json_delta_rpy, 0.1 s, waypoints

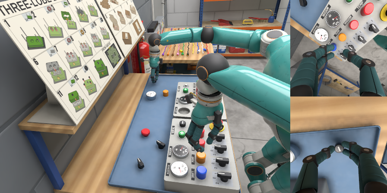R 662 -276 860, 7 0 -100, -4 -100 -1, 17, tips 0 -18 145, 12 16 147, -12 17 147. L 410 339 988, 0 0 -100, -79 -62 0, 21, tips 0 20 145, 12 -18 147, -12 -19 147. Base. Camera 461 786 1435, 20 -82 -54, -98 -19 -8

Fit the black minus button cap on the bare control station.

{"right": {"position": {"x": -23.1, "y": 16.3, "z": 20.8}, "rotation": {"roll": -0.2, "pitch": 0.4, "yaw": 9.8}, "grip": 0.02, "thumb": {"thumb_x": 0.0, "thumb_y": 5.4, "thumb_z": -1.6}, "index": {"index_x": 0.0, "index_y": -4.2, "index_z": -1.8}, "middle": {"middle_x": 0.0, "middle_y": -4.8, "middle_z": -1.3}}, "left": {"position": {"x": -1.0, "y": -0.6, "z": 0.4}, "grip": 0.16, "thumb": {"thumb_x": 0.0, "thumb_y": -0.4, "thumb_z": 0.3}, "index": {"index_x": 0.0, "index_y": -0.3, "index_z": 0.4}, "middle": {"middle_x": 0.0, "middle_y": 0.2, "middle_z": 0.4}}, "base": {"forward": -0.7, "left": 0.1, "turn_left": 0.0}}
